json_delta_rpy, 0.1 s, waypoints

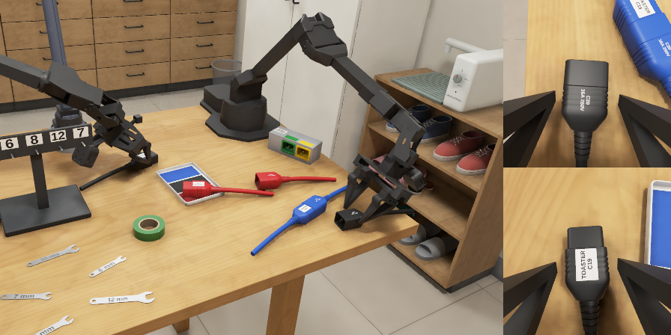R 173 117 28, -15 52 -84, 96 28 0, 52. L 572 449 31, -6 -49 -87, -99 11 0, 54. Camera 1174 -227 619, -72 48 -50, 51 86 8

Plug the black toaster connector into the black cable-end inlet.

{"right": {"position": {"x": -1.0, "y": -1.7, "z": -14.0}, "rotation": {"roll": 0.0, "pitch": 0.0, "yaw": -0.2}}, "left": {"position": {"x": 0.0, "y": 0.0, "z": -14.0}, "rotation": {"roll": -0.3, "pitch": -0.3, "yaw": -0.5}}}
